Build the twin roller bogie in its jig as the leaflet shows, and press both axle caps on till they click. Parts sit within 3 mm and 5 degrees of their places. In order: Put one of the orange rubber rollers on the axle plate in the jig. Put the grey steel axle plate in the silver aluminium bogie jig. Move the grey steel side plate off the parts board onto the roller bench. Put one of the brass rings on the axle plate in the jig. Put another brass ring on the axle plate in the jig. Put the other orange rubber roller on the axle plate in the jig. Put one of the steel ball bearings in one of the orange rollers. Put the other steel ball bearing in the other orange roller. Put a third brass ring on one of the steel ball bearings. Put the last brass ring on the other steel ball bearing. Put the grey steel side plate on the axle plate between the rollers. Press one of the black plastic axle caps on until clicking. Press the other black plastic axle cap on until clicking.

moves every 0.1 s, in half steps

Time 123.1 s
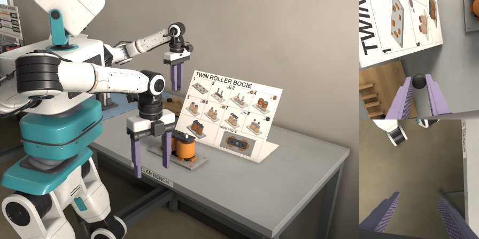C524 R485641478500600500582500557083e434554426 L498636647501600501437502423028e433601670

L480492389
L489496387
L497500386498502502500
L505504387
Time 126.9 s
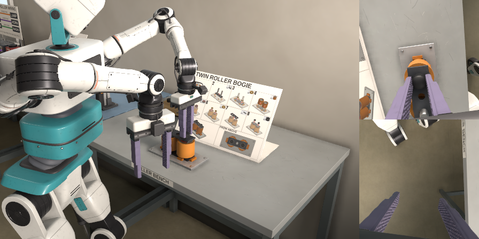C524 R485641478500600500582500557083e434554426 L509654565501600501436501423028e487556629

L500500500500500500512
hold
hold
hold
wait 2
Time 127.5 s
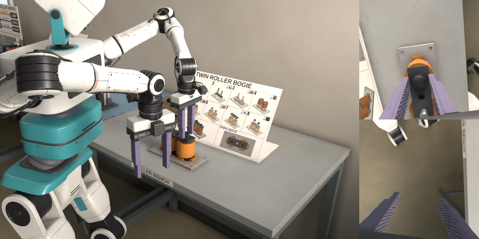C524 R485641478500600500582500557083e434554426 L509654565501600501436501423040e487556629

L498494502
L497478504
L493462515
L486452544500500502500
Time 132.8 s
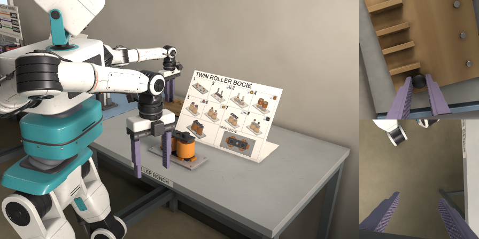C524 R485641478500600500582500557083e434554426 L487676719500600500436500423028e431604669

hold
hold
L493494493
L485484481
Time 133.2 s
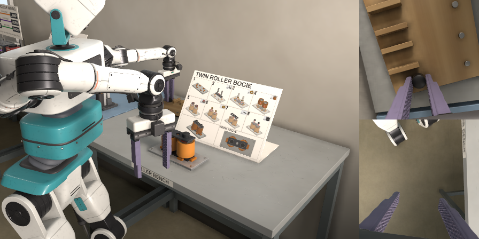C524 R485641478500600500582500557083e434554426 L486675718500600501436500423028e430605669

L478472454
L472464428e433530491
L473464410
L478466401
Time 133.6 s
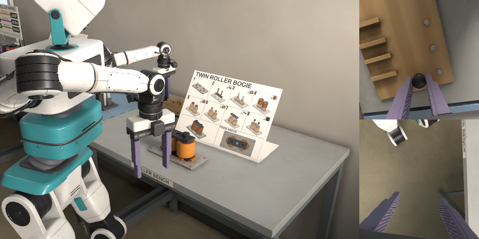C524 R485641478500600500582500557083e434554426 L481668702500600502436502423028e416610667

L485470396
L490472393
L497474390
L502476391
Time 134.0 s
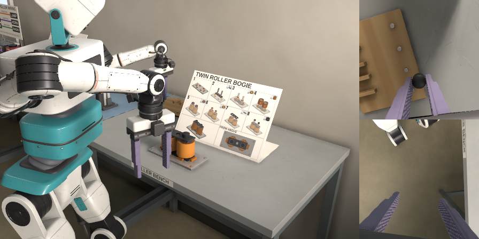C524 R485641478500600500582500557083e434554426 L479662679500600502436502423028e408614665

L507476390
L509478390
L513478391
L517478389
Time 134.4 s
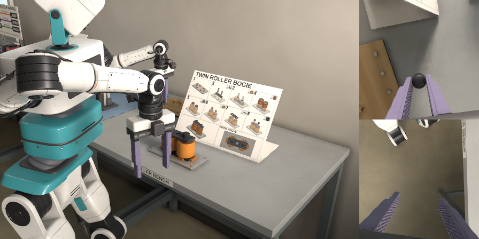C524 R485641478500600500582500557083e434554426 L481657655500600502436502423028e410615665

L517480389
L519480390
L521480390
L521482390
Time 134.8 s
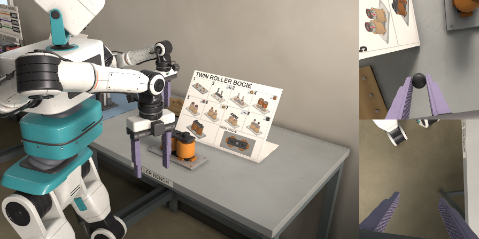C524 R485641478500600500582500557083e434554426 L485653632500600502436501423028e422611667

L521482390
L521482390
L521484390
L521486390
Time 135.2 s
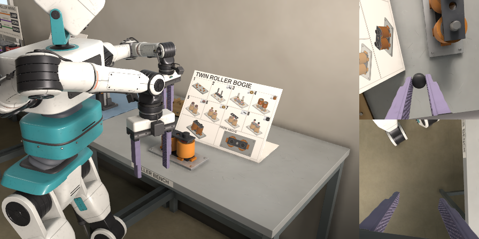C524 R485641478500600500582500557083e434554426 L489649609500600502436501423028e443595669

L519486390
L519488390e603380445
L516492395e593404431
L513498403e579426428
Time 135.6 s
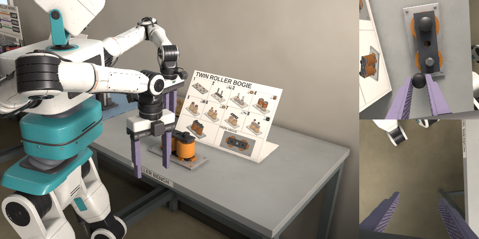C524 R485641478500600500582500557083e434554426 L493647586500600502436501423028e467569657

L510504429e554452444
L505508456e532478465
L503506480
hold
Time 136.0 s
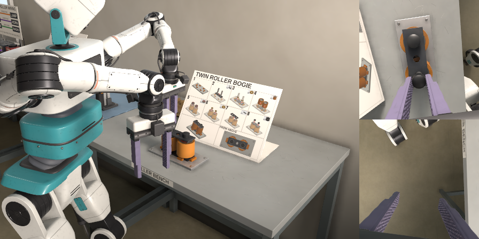C524 R485641478500600500582500557083e434554426 L494649578500600500436500423028e475562648

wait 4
L502498500
hold
hold
hold
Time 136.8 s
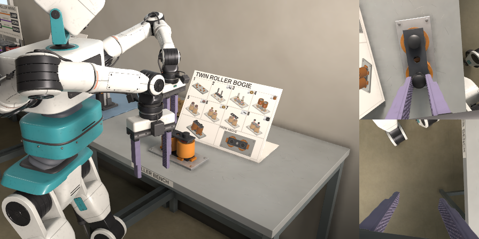C524 R485641478500600500582500557083e434554426 L494648578500600500436500423028e475562648

L500510500
L500520500e503496494
L500526500e503490492
L500524500e505494493
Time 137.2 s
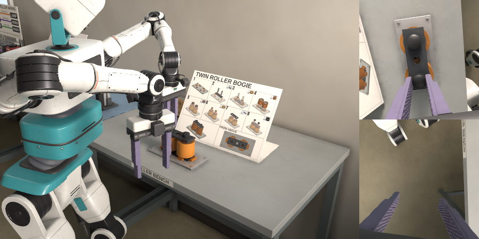C524 R485641478500600500582500557083e434554426 L494652578500600500436500423028e476561647

L500520500
L500516500
L502512500
hold
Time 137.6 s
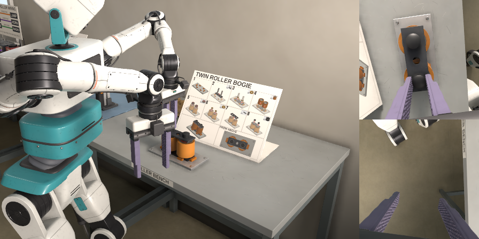C524 R484641478500600500582500557083e434554426 L494654578500600500436500423028e476561646

hold
L502506500
L502500500
L502498500
L502496500
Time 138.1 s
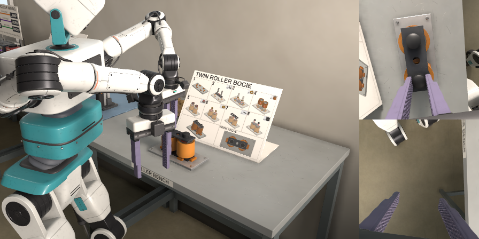C524 R485641478500600500582500557083e434554426 L494654578500600500436500423028e476561646

L502494500
hold
hold
L500500500
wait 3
L500500500500500500512
hold
hold
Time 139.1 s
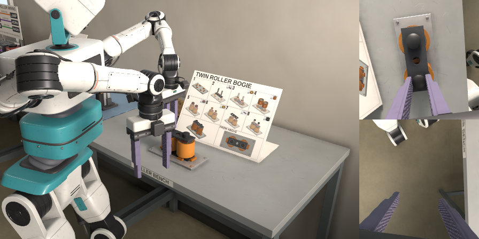C524 R485641478500600500582500557083e434554426 L494654578500600500436500423028e476561647

hold
hold
hold
L500494502
L501480508
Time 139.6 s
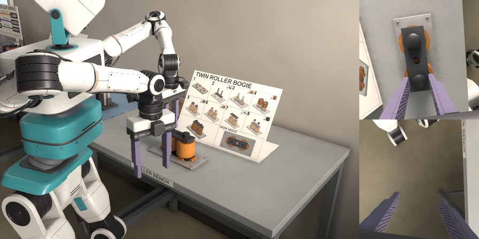C524 R485641478500600500582500557083e434554426 L494653578500600500436500423040e476561647

L503462521
L504448547
L504440570500500500530
L504440586
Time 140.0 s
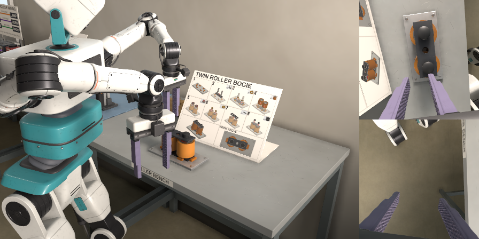C524 R485641478500600500582500557083e434554426 L494642588500600500436500423040e466565657

L504444594
L504454594
L506468584
L504486560
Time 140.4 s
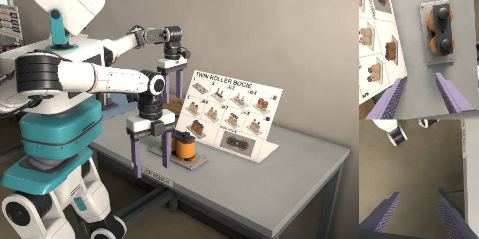C524 R485641478500600500582500557083e434554426 L495632607500600499436499423070e452583666

L502500535
L501504516
hold
L500500502
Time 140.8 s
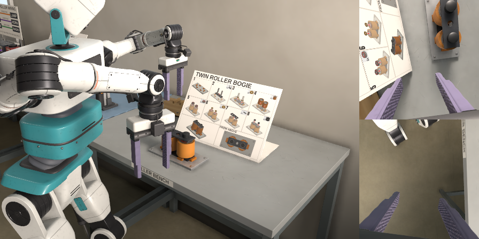C524 R485641478500600500582500557083e434554426 L496632611500600500436500423070e450587667

hold
hold
hold
hold
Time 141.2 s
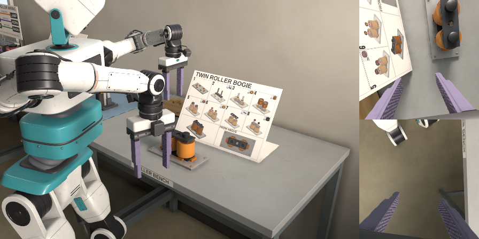C524 R485641478500600500582500557083e434554426 L496632611500600500436500423070e450587667

hold
hold
hold
hold
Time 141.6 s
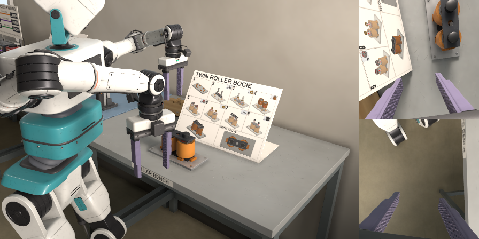C524 R485641478500600500582500557083e434554426 L496632611500600500436500423070e450587667

done
